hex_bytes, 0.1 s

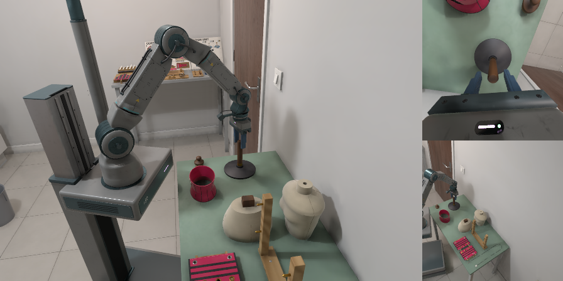R 100 620 1052, 0 100 0, -40 0 92, 50. Base. Camera 1569, -2 50 87, 100 5 0

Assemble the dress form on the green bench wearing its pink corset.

82778A7278018009368B7800800800
